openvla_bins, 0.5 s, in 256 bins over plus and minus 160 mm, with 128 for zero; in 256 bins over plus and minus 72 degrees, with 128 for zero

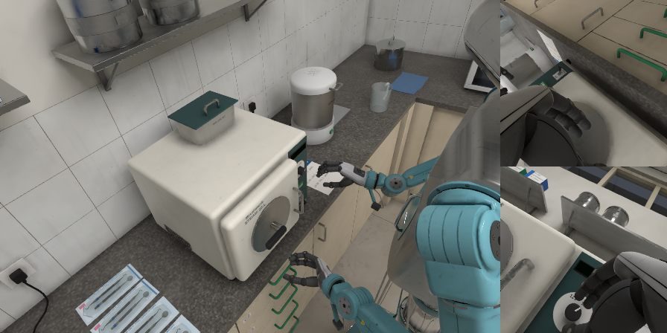R 254 43 1085, -77 26 58, -54 -76 -37, 32, tips 15 23 124, 21 70 125, 4 70 125. L 121 303 928, -89 5 46, -39 45 -81, 47, tips 15 -16 124, 22 -78 126, 4 -78 125. Camera 1002, -12 -74 -66

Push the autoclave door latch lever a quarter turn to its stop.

done
